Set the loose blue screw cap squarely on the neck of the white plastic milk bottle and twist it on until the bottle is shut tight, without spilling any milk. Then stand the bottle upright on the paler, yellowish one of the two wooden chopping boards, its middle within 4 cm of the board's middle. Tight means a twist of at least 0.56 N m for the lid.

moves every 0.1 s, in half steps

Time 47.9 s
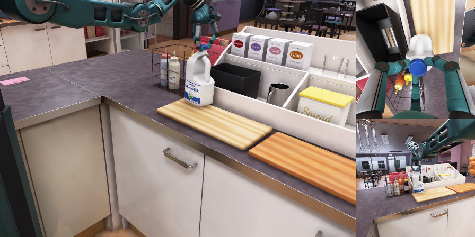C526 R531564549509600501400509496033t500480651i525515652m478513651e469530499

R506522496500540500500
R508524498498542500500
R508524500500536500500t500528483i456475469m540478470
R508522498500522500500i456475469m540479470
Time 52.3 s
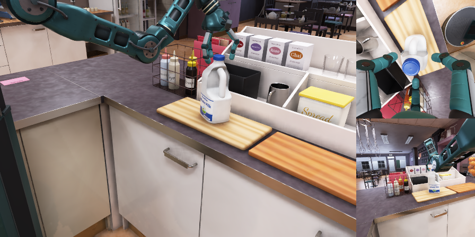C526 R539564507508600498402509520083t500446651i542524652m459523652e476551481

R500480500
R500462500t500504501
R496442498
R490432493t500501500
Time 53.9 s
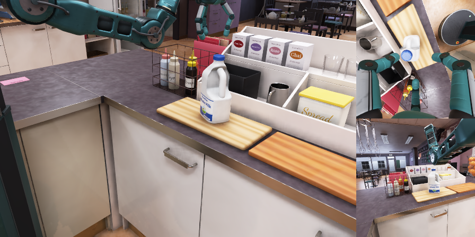C526 R532543503508600498402509520080t500452652i542524652m458524652e480540484

R502502504
hold
hold
hold
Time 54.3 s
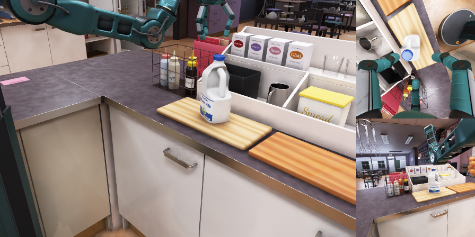C526 R533543504508600498402509520080t500452652i542524652m458524652e479540484

hold
hold
hold
hold
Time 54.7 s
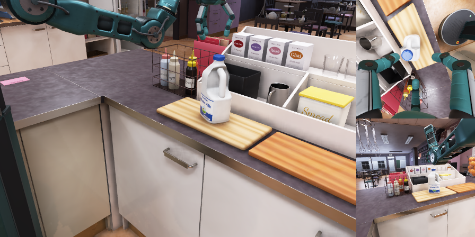C526 R533543504508600498402509520080t500452652i542524652m458524652e479540484

hold
hold
hold
hold
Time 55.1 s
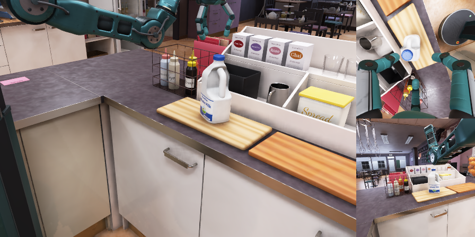C526 R533543504508600498402509520080t500452652i542524652m458524652e479540484

done
